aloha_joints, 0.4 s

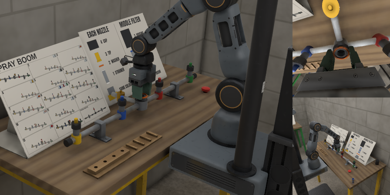R joints -6 11 124 0 45 6, 414 35 89, -1 -1 -100, 0 -100 1, 43. Torso joints 465. Base. Camera -529 1365 798, 52 -75 -41, -81 -59 5
[-0.100, 0.188, 2.171, -0.007, 0.791, 0.101, 0.45, 0.465, 0.000, 0.000, 0.000]

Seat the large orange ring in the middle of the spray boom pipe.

[-0.100, 0.215, 2.181, -0.007, 0.754, 0.101, 0.41, 0.465, 0.000, 0.000, 0.000]
